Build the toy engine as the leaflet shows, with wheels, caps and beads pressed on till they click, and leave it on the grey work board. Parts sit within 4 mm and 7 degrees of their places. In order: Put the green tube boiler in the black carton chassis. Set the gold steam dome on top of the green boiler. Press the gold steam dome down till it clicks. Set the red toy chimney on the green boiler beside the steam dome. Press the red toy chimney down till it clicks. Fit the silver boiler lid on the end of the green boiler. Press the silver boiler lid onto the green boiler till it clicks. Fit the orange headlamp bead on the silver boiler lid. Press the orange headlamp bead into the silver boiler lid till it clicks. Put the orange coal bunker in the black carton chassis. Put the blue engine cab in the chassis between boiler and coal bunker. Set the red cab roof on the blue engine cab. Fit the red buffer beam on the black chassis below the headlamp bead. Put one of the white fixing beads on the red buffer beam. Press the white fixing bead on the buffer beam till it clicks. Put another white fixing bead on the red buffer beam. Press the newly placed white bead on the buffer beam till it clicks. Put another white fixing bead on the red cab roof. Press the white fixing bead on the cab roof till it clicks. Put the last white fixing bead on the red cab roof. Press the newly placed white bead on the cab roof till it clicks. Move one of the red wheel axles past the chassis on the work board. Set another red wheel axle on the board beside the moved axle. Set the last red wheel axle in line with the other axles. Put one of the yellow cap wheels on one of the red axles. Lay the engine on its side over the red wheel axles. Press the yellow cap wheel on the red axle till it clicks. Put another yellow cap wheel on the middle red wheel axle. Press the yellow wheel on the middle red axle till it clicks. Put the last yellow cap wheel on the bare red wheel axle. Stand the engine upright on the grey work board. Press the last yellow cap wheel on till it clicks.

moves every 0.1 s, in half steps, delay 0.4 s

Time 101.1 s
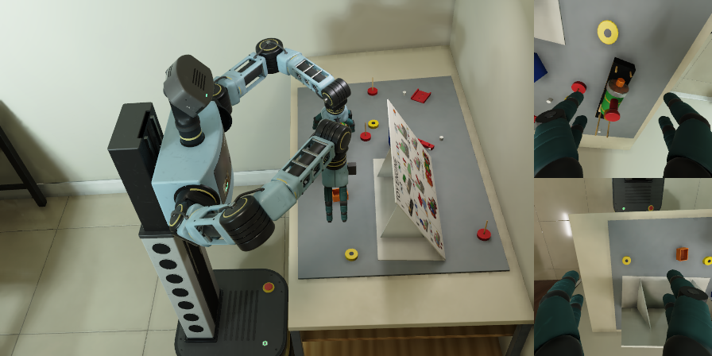C546 R509781498500600500506500600112t519434631i519566631m481566631r481434631e458729441 L515819609494595532402500481107t519562631i519439631m481439631r481561631e467769648

L496504535485428486500
L496512535486426485500
L496524532488428483500
L496536529489432482500
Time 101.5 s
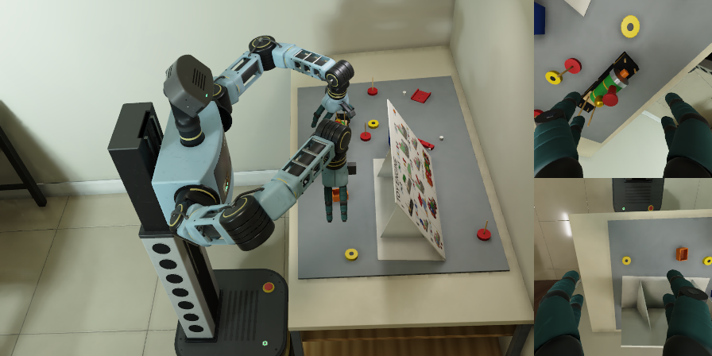C546 R509781499500600500506500600112t519434631i519566631m481566631r481434631e458729441 L514815615488598517418500442110t519563631i519437631m481437631r481564631e462769652

L496546522492440484500
L495552516494450485500
L496546509497464490500
L498534503498476493500
